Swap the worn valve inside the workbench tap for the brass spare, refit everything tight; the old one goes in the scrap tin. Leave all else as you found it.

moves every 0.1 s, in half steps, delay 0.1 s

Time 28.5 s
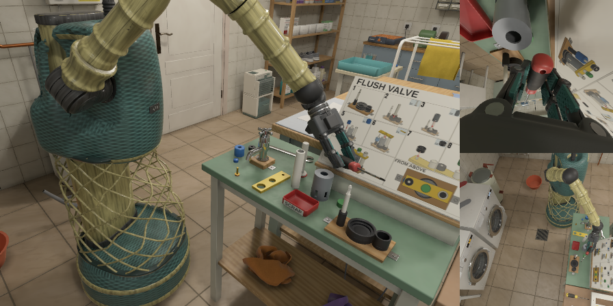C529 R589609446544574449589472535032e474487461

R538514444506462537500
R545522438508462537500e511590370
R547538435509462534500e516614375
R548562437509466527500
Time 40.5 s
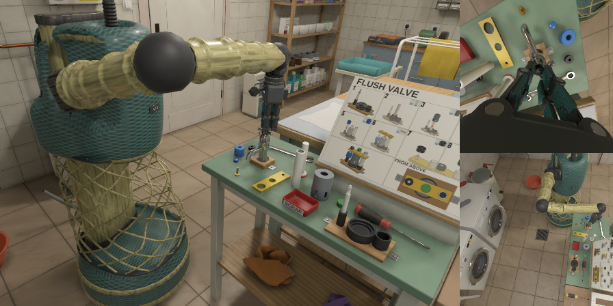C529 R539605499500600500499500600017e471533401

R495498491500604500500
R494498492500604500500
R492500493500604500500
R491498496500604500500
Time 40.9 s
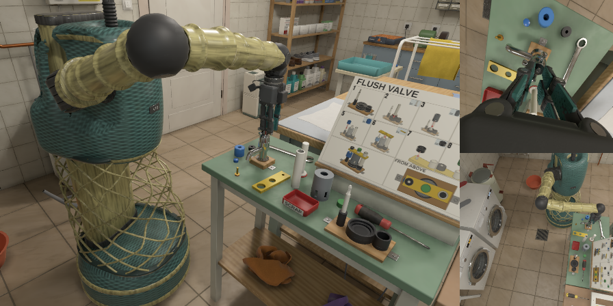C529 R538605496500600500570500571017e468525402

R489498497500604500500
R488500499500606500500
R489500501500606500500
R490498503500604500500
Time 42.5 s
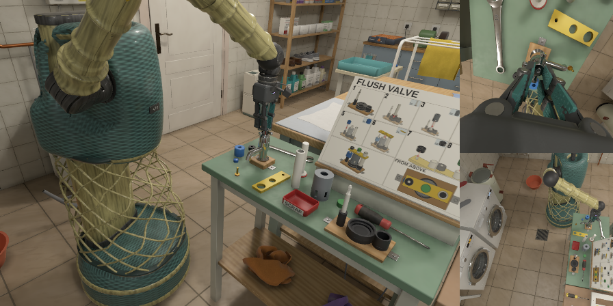C529 R534605501500600501424500435017e459484432

R511498503500608500500
R511498499499610498500
R511500499499610498500
R511500499500608500500
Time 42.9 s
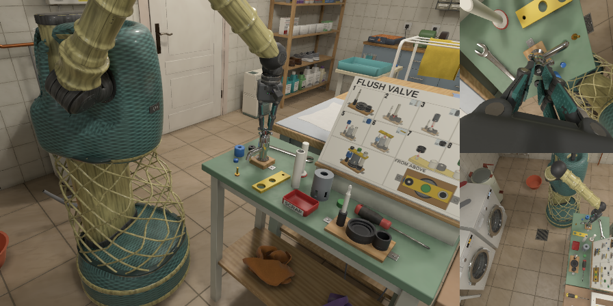C529 R536606502500600500401500512017e457474450

R509500495500604500500
R506500495500568500500
R502500499500524500500
hold
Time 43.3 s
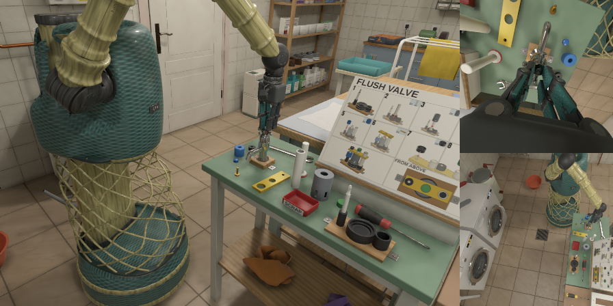C529 R538606501500600500432500573017e455469466

R499500498500500500500
hold
R501500502500500500489
Re498498510
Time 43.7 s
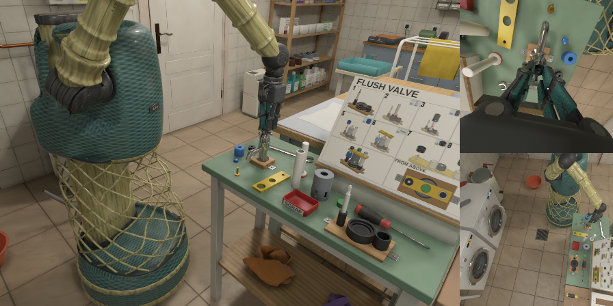C529 R538606501500600500433500575017e455469466

R500500500
hold
hold
R500498500500500500497
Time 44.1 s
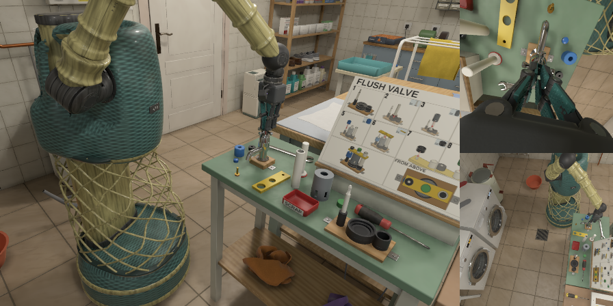C529 R538606501500600501433500575008e455469467

hold
hold
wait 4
R496498502498480501500
R495498503498456501500
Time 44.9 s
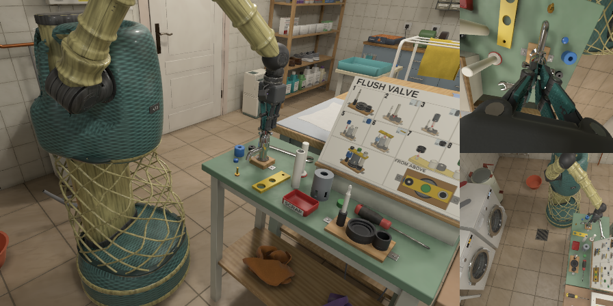C529 R538606501500600500432500573008e455469467

R491498505500428500500
R489496506502404499500
R488498504500392500500
R488498502500390500500
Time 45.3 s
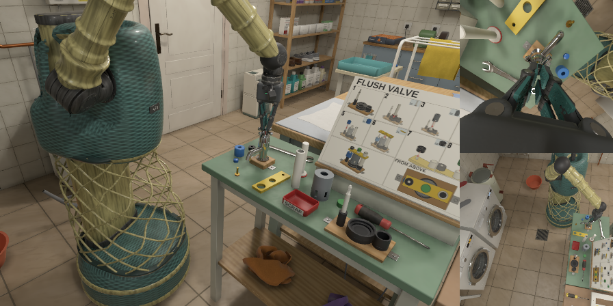C529 R537606502500600500405500533008e456472456

R488498499501390502500
R489498497501390502500
R490498494501390502500e508550419
R492498493501390502500e508552424
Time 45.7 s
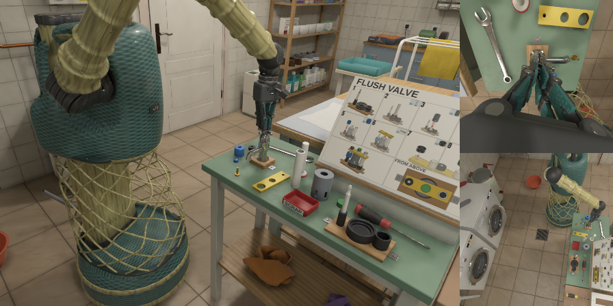C529 R534606501500600499418500443008e458482437

R495498491501390502500e510556427
R497498490502390499500e508556433
R499498489502390499500
R502498490500392500500
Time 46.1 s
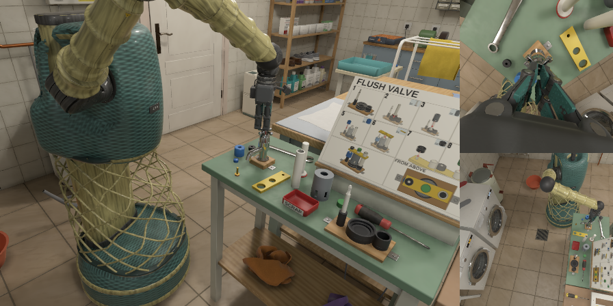C529 R533605499500600500487500401008e460493421

R504498491500392500500
R505498493500394500500
R508498494501396502500
R509498495501396502500
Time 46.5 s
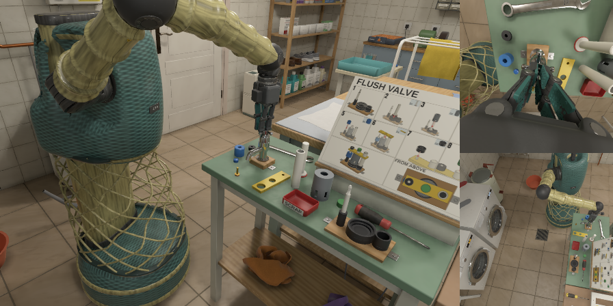C529 R533605497500600499562499422008e462505410

R510498497502396499500
R511498499502396499500
R512498501502396499500
R511498503502396499500
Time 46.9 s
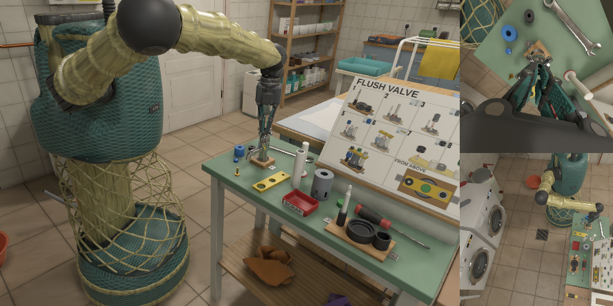C529 R536605496500600500599500489008e464516404

R510498506500394500500
R509498509500394500500
R507498510502396499500
R506498511502396499500
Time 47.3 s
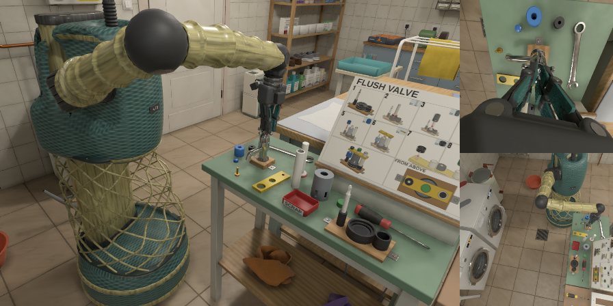C529 R538605496500600500578500563008e467524402

R504498512500396500500
R502498512500394500500
R500498513501394502500
R498498513501396502500
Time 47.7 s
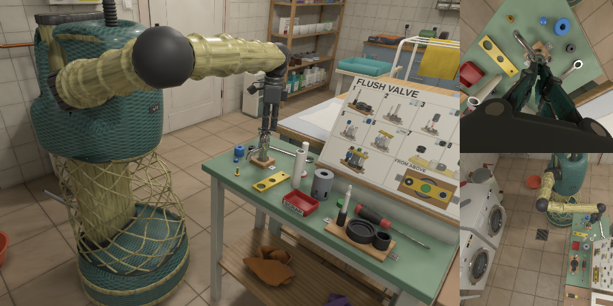C529 R539605498500600500510500599008e470531401

R495498512503396501500
R494498510503396501500
R493498508500406500500
R494498505500442500500
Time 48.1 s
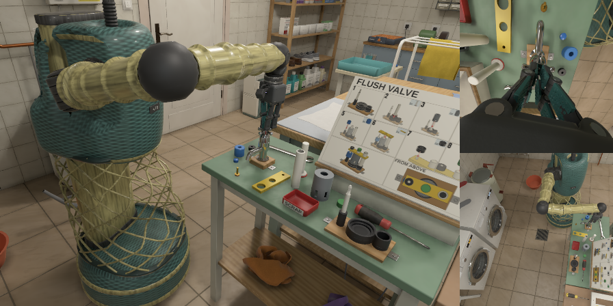C529 R538605501500600500438500578008e472538400

hold
hold
R498498501500502500509
hold
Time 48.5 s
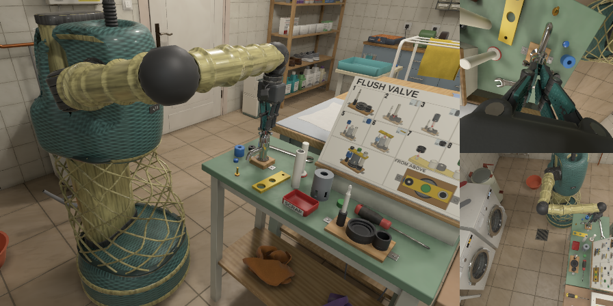C529 R538605501500600500426500567008e473539400

hold
hold
hold
R502500499500512500500e504506503
R504498498500530500500
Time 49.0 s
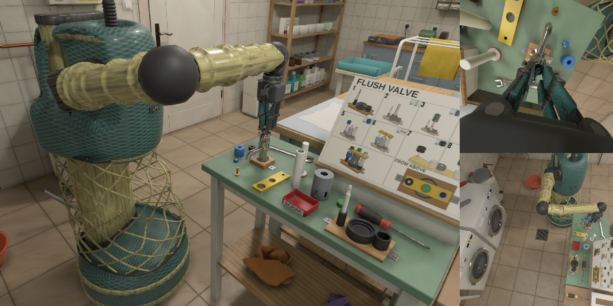C529 R538605501500600500426500567017e473539400

R503498496501558502500
R503498494500584500500
R504498491498600501500
R502498490500604500500
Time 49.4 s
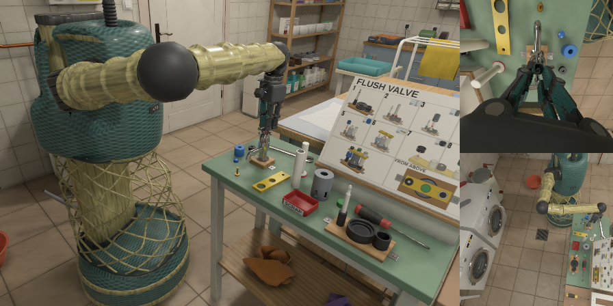C529 R539605500500600500451500587017e472537400

R499500489500606500500
R497500490500606500500
R495498491500604500500
R494498492500604500500e488472502
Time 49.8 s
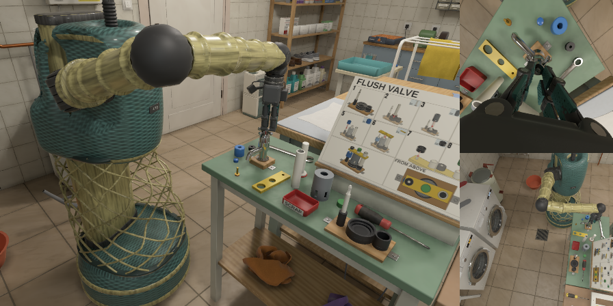C529 R539605498500600500536500593017e469530401

R492498493500604500500
R490500494500604500500
R490500498500604500500
R489500501500606500500
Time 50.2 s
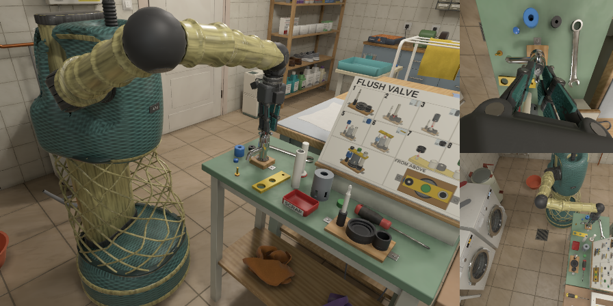C529 R537605496500600500591500541017e466523402

R489500501500606500500
R491498500500604500500
R490498503500604500500
R490498507500604500500
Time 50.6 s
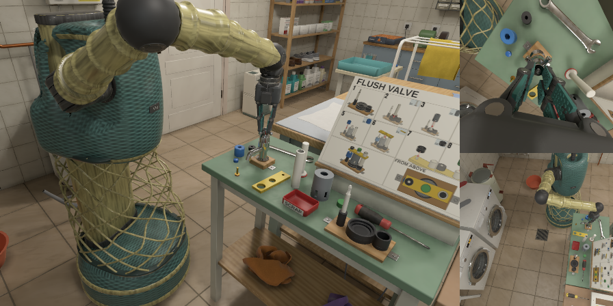C529 R535605496500600500593500464017e464513405

R492498511500604500500
R494498510500606500500
R497500511500610500500
R499500512500610500500
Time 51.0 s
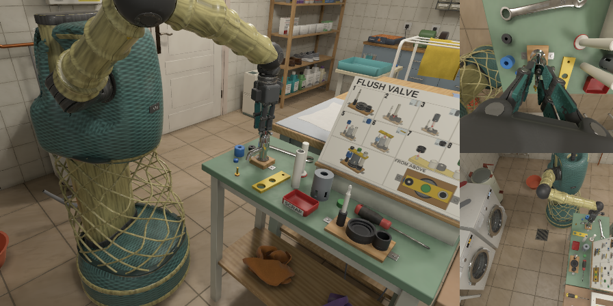C529 R533605498500600500540500408017e461503412

R501498511500610500500
R503498510500610500500
R504498512500610500500
R507500510500610500500
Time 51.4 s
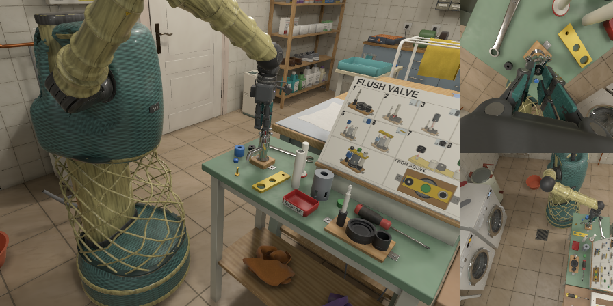C529 R533605500500600500459500409017e460491423

R509500509500610500500
R510500506500610500500e488448581
R511498503500610500500
R510498502500608500500
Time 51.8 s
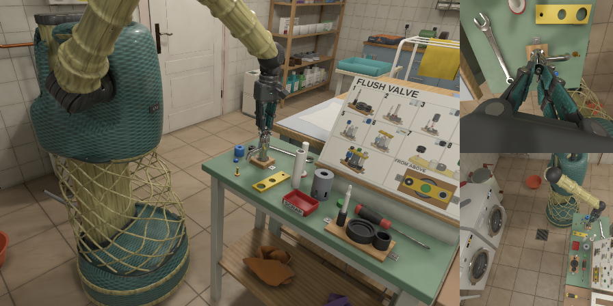C529 R535605502500600500405500469017e458480439

R511498499500608500500
R512500496498610501500
R509500495498608501500
R505502497499572498500
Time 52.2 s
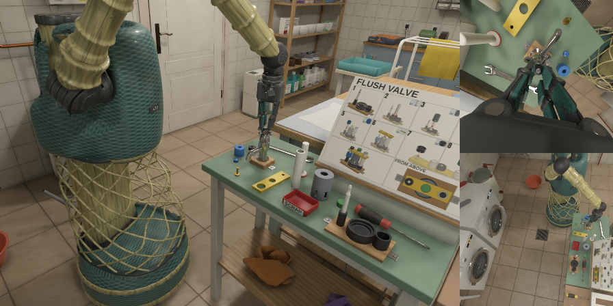C529 R537605502500600501408500540017e456472457

R503500496499528498500
hold
R500500500
hold
